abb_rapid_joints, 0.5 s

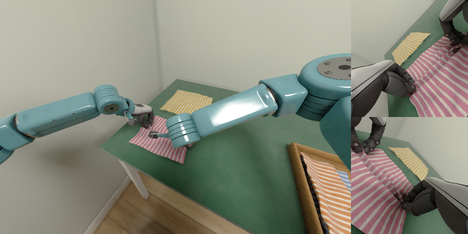R joints 120 12 -112 113 -117 88 -54, 518 -40 794, 1 0 -100, 93 -36 1, 0, tips 18 41 123, 22 55 124, 4 51 122. L joints 94 43 -79 105 62 -62 33, 605 130 809, 1 0 -100, -86 52 -1, 0, tips 18 -46 122, 21 -60 126, 4 -58 125. Torso joints 141. Base. Head 0 42. Camera 230 0 1197, 74 0 -67, 0 -100 0
T_ROB_R: MoveAbsJ [120.3,11.7,-112.1,113.0,-117.3,87.9,-53.7], vmax, fine, tool0;
T_ROB_R: g_MoveTo 0.0;
T_ROB_R: Set_thumb [17.7,40.7,123.4];
T_ROB_R: Set_index [21.9,54.8,124.0];
T_ROB_R: Set_middle [4.3,51.5,121.9];
T_ROB_L: MoveAbsJ [94.1,43.0,-79.0,104.6,61.7,-62.0,33.4], vmax, fine, tool0;
T_ROB_L: g_MoveTo 0.0;
T_ROB_L: Set_thumb [17.5,-46.0,122.1];
T_ROB_L: Set_index [21.2,-59.8,125.6];
T_ROB_L: Set_middle [4.2,-58.2,125.4];
Set_torso [140.6];
Set_base [0.0,0.0,0.0];
Set_head [0.0,42.0];

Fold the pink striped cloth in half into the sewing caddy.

T_ROB_R: MoveAbsJ [120.1,11.6,-112.3,112.9,-117.4,87.8,-53.7], vmax, fine, tool0;
T_ROB_R: Set_thumb [17.9,48.6,120.8];
T_ROB_R: Set_index [20.7,45.4,120.1];
T_ROB_R: Set_middle [4.7,45.3,118.1];
T_ROB_L: MoveAbsJ [94.5,42.7,-78.7,104.2,62.2,-62.4,33.1], vmax, fine, tool0;
T_ROB_L: Set_thumb [17.8,-48.0,121.3];
T_ROB_L: Set_index [21.1,-57.4,125.0];
T_ROB_L: Set_middle [4.2,-58.7,125.2];
Set_base [0.0,-0.1,0.0];
